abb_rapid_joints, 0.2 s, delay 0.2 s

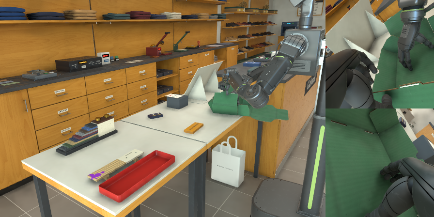R joints 47 41 -85 102 36 -37 25, 453 -68 813, 3 2 -100, 65 76 4, 81, tips 13 -10 103, 18 90 104, 4 87 105, -11 90 102, -24 88 86. L joints 20 39 -37 119 48 -57 -4, 453 82 936, 13 -17 -98, -60 77 -21, 28, tips 15 -11 90, 13 -68 91, 6 -37 63, -8 -34 55, -18 -33 50. Torso joints 791. Base. Camera -145 1663 1372, 54 -78 -31, -83 -56 -3
T_ROB_R: MoveAbsJ [47.1,41.5,-85.3,101.8,36.2,-37.1,25.1], vmax, fine, tool0;
T_ROB_R: g_MoveTo 80.6;
T_ROB_R: Set_thumb [12.8,-10.2,103.3];
T_ROB_R: Set_index [17.8,89.7,103.7];
T_ROB_R: Set_middle [3.8,87.4,105.1];
T_ROB_R: Set_ring [-10.6,89.8,102.2];
T_ROB_R: Set_little [-23.7,87.9,85.7];
T_ROB_L: MoveAbsJ [20.3,39.4,-37.1,119.2,48.4,-57.3,-4.0], vmax, fine, tool0;
T_ROB_L: g_MoveTo 28.4;
T_ROB_L: Set_thumb [14.6,-11.1,90.4];
T_ROB_L: Set_index [13.3,-67.5,91.1];
T_ROB_L: Set_middle [5.6,-36.8,62.7];
T_ROB_L: Set_ring [-8.2,-33.9,55.3];
T_ROB_L: Set_little [-18.0,-33.0,50.1];
Set_torso [790.5];
Set_base [0.0,0.0,0.0];

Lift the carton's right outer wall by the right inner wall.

T_ROB_R: MoveAbsJ [46.1,41.0,-85.6,99.9,35.8,-35.8,25.0], vmax, fine, tool0;
T_ROB_R: g_MoveTo 71.0;
T_ROB_R: Set_thumb [16.8,-1.5,105.6];
T_ROB_R: Set_index [17.8,89.0,103.8];
T_ROB_R: Set_middle [1.8,86.5,107.4];
T_ROB_R: Set_ring [-10.6,89.5,102.5];
T_ROB_R: Set_little [-23.2,87.5,85.6];
T_ROB_L: MoveAbsJ [23.8,28.9,-42.4,113.7,39.9,-59.4,-1.0], vmax, fine, tool0;
T_ROB_L: g_MoveTo 28.8;
T_ROB_L: Set_thumb [12.5,-10.6,90.4];
T_ROB_L: Set_index [13.3,-68.0,91.4];
T_ROB_L: Set_middle [5.6,-36.8,62.8];
T_ROB_L: Set_ring [-8.2,-33.6,55.3];
T_ROB_L: Set_little [-17.7,-32.5,50.0];
Set_torso [789.4];
